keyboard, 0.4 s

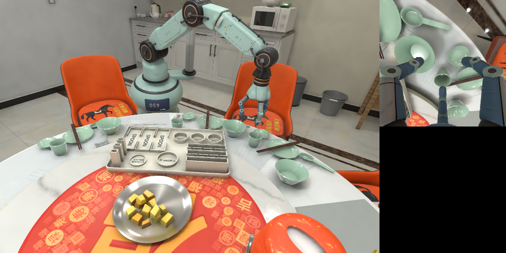R 292 457 813, -1 100 0, 88 1 -48, 85, tips 0 -50 147, 44 25 146, -44 25 146. Base. Camera 569, 1 54 84, 100 -2 0

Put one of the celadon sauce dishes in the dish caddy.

> d45 f28 w2 e5
